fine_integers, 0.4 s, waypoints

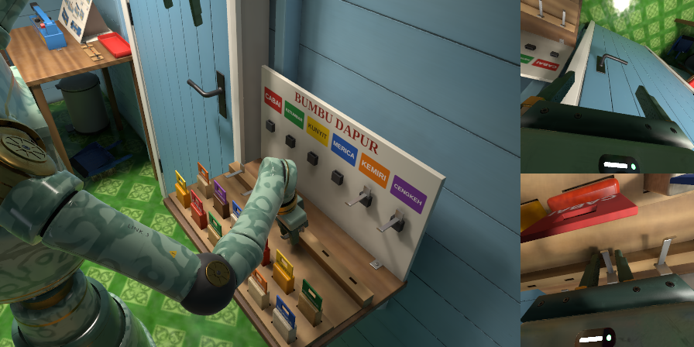R 530 -283 38, 21 -1 -98, 1 100 -1, 28. L 522 164 445, 18 14 -97, -16 98 11, 110. Base. Camera 98 -777 780, 44 63 -64, 82 -57 0
52989,-28319,3801,121,29271,-89,2777,52192,16402,44497,-2213,29348,1888,11000,0,0,0

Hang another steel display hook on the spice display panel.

52956,-28361,3775,132,29229,19,0,52189,16385,44498,-2212,29349,1893,11000,22,-1,1
